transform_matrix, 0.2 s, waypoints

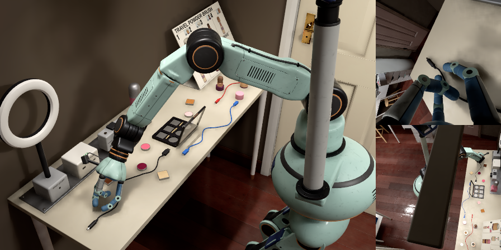R 464 487 164, 0 70 -71, 0 -71 -70, 29, tips 0 29 102, 17 10 147, -17 10 147. Base. Camera -201 1034 1084, 42 -68 -60, -85 -53 0
matrix: 1.000 0.000 -0.002 0.464 0.001 -0.710 0.704 0.487 -0.001 -0.704 -0.710 0.164; gripper: 0.029; thumb: 0.000 0.029 0.102; index: 0.017 0.010 0.147; middle: -0.017 0.010 0.147
base: 0.000 0.000 0.000

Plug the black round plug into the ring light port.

matrix: 1.000 0.001 -0.001 0.464 0.001 -0.710 0.704 0.491 0.000 -0.704 -0.710 0.163; gripper: 0.028; thumb: 0.000 0.028 0.102; index: 0.016 0.010 0.147; middle: -0.016 0.010 0.147
